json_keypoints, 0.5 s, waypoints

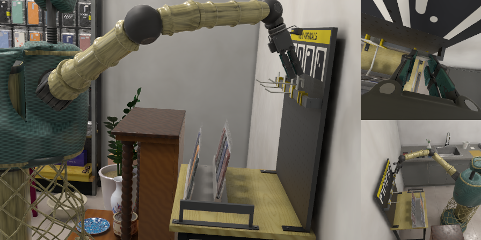R 895 -541 587, 43 -17 -89, -36 -93 0, 29. Base. Camera 96 -1779 717, 28 93 -23, 96 -28 5
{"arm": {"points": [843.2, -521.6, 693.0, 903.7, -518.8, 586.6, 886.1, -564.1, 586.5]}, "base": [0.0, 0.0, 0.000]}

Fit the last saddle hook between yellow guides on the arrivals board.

{"arm": {"points": [850.2, -523.3, 691.8, 910.0, -524.9, 585.9, 895.6, -562.0, 585.8]}}
